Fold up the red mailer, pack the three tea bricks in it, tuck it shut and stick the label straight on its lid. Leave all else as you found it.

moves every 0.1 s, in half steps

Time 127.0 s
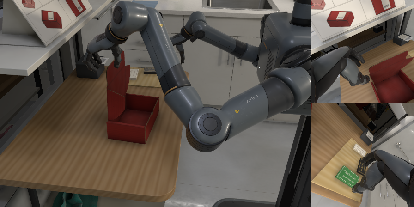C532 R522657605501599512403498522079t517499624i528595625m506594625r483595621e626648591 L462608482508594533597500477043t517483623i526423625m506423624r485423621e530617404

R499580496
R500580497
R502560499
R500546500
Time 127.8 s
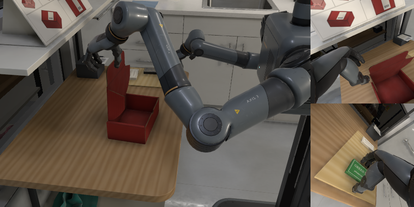C532 R522676605501599513403498523079t517499624i528595625m506594625r483595621e631652584 L462608481508594533597500477043t517483623i526423625m506423624r485423621e530617404

Rt500502500i500499500m500498500r500498500
Rt500507500i499493500m500492500r501492500
Rt500511500i499490500m500489500r501488500
Rt500511500i499490500m500488500r501488500
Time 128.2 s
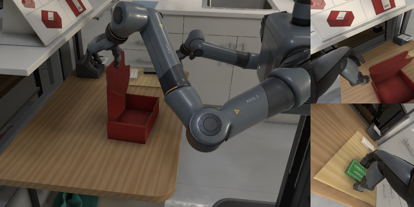C532 R521676605500599513403497522065t517505624i527588625m506587625r483591621e631652584 L462608482508594533597500477043t517483623i526423625m506423624r485423621e530617404

Rt500510500i499490500m500488500r501488500
Rt500510500i499490500m500500499r501489500
Rt500497499i499489499r501489500
Rt500500499i500500499m500497499r500499500
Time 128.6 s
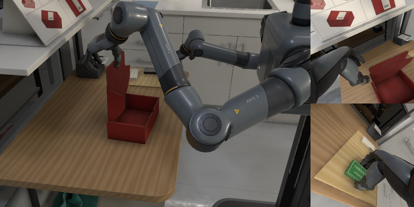C532 R522677605501599512403498523055t516508624i526578625m506583624r485576621e631652584 L462608482508594533597500477043t517483623i526423625m506423624r485423621e530617404

Rt501507500i500499500m500494500r500499500
Rt501516500i500499500m500493500
Rt501515499i500496499
Rt500515498i500493499m500494499
hold
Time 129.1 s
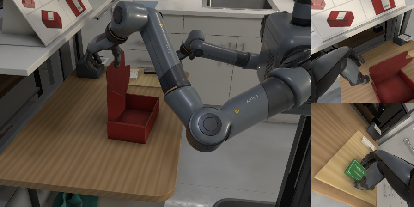C532 R522677605501599512403498523051t517512624i527580625m506579625r485577621e631652584 L462608482508594533597500477043t517483623i526423625m506423624r485423621e530617404

Rm500493499
Rt500514499
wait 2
R497462497500498500500
R492426485500494500500
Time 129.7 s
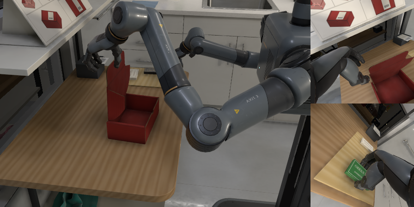C532 R521672604501599512402498522051t517511624i526579625m506579625r485577621e630652585 L462608482508594533597500477043t517483623i526423625m506423624r485423621e530617404

R478426448500476500500
R460444410500456500500
R450456389500446500500
R448462383500444500500
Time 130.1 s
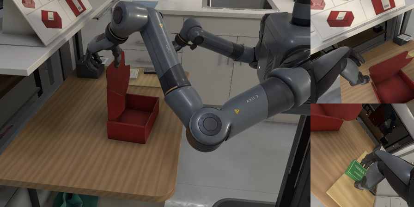C532 R513660585497599512401498489051t516511624i526579625m506579625r485577621e621649591 L462608482508594533597500477043t517483623i526423625m506423624r485423621e530617404

R448466383499444498500
R449466385497442500500
R449468385498442501500
R448472380498442501500
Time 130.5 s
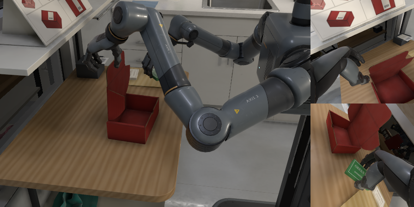C532 R501653559492599510414499448051t516511624i526579625m506579625r485577621e603645595 L462608482508594533597500477043t517483623i526423625m506423624r485423621e530617404

R450482379498442501500e399490482
R451492378497444500500e403494468
R453498374497442500500e401492460
R456504374498442501500e404488451
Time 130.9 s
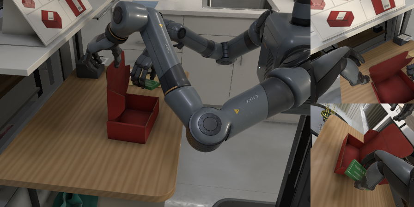C532 R491651533489599506444499417051t516511624i526579625m506579625r485577621e581643589 L462608482508594533597500477043t517483623i526423625m506423624r485423621e530617404

R454510375498444501500
R457522381498448501500
R468560406498464501500
R480596435498482501500
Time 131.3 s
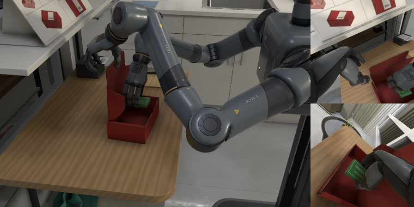C532 R483661510488599502473499404051t516511624i526579625m506579625r485577621e564640577 L462608481508594533597500477043t517483623i526423625m506423624r485423621e530617404

R491600463498492501500
R497582481
R499558493
R500540497t501511500i500495500m500495499
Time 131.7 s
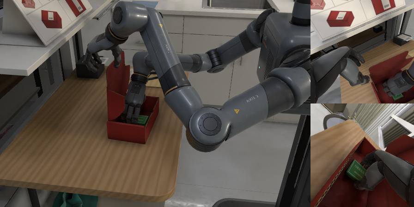C532 R482675506488599501475498403051t516511624i526579625m506579625r485577621e566645573 L462608482508594533597500477043t517483623i526423625m506423624r485423621e530617404

R502520499t500504500i500498500m500498500
Rt500499500i500501500m500501500r500501500
Rt500499500m500502500r500502500
R500502500t500499500i500502500m500502500r500503500
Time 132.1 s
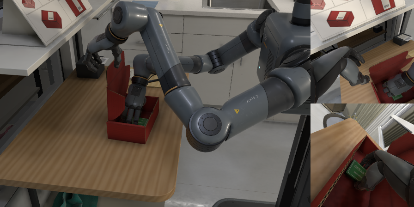C532 R482678506487599501475498403055t516509624i527581625m506581625r485578621e567646573 L462608482508594533597500477043t517483623i526423625m506423624r485423621e530617404

Rt500498500i500503500m500502500r500503500
Rt500495500i501506500m500507500r499507500
Rt500491500i501510500m500511500r499514500
Rt500493500
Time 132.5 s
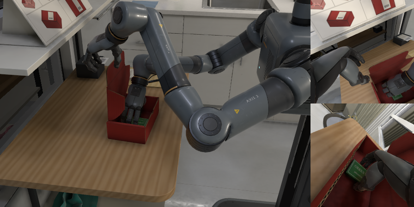C532 R482678506487599501475498403066t516504624i527587625m506588625r484586621e567646573 L462608482508594533597500477043t517483623i526423625m506423624r485423621e530617404

Rr499507500
Ri500502500
Rt501500500
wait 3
R500498500
hold
R500498500
hold
hold
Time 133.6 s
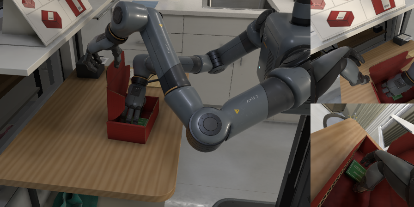C532 R482678506487599501475498403075t517500624i528592625m506592625r483593621e567646573 L462608482508594533597500477043t517483623i526423625m506423624r485423621e530617404

R500446500
R501394504
R510386526
R520412557502498499500
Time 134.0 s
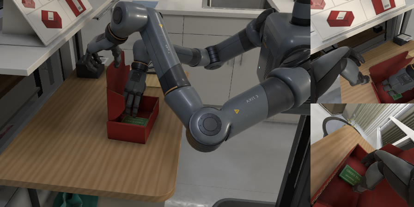C532 R482661508487599501475498403075t517501624i528592625m506592625r483593621e564641576 L462608481508594533597500477043t517483623i526423625m506423624r485423621e530617404

R531444590500496497500 L501500502
R538474613499494498500i500501500m500501500
R542488620499494498500e560498556
R542488623500494500500e561496551
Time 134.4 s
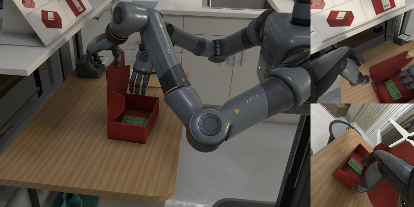C532 R490653530487599501479498402075t517501624i528593625m506593625r483593621e573639588 L462608482508594533597500477043t517483623i526423625m506423624r485423621e530617404

R540490624502494499500e559490546
R535494624502494499500t500499500r500501500
R526500626500494497500
R517506629500494497500
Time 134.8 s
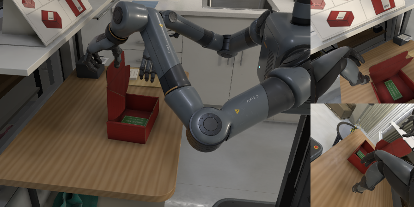C532 R498651557487599500483498401076t517500624i528593625m506593625r483593621e585636597 L462608482508594533597500477043t517483623i526423625m506423624r485423621e530617404

R510510630
R509512631502496499500i500501500m500501500
R507512629502494499500
R506512628502494499500
